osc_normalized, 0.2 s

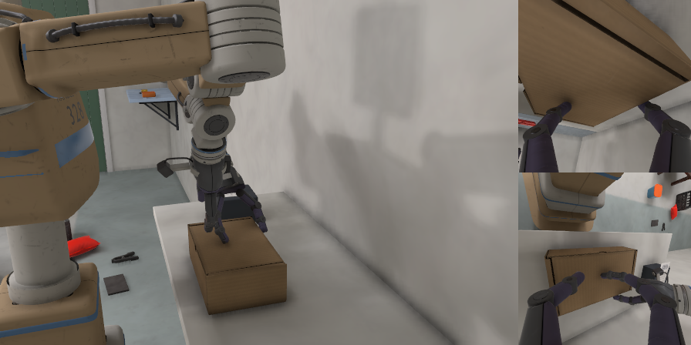R 311 -47 182, 1 47 -88, 2 88 47, 59, tips 0 -38 146, 0 38 147. L 409 30 91, 18 -55 -81, 88 46 -12, 100, tips 0 58 146, 0 -58 147. Base. Camera 165 -878 509, 28 91 -29, 95 -30 -1

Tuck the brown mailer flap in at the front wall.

[0.125, -0.051, 0.023, 0.000, -0.006, -0.004, 0.06, 0.000, 0.000, 0.000, 0.000, 0.000, 0.000, 0.001, 0.000, -0.007, 0.011, -0.026, -0.002, -0.53, 0.000, 0.000, 0.000, 0.000, 0.000, 0.000, 0.000, 0.000, 0.000]
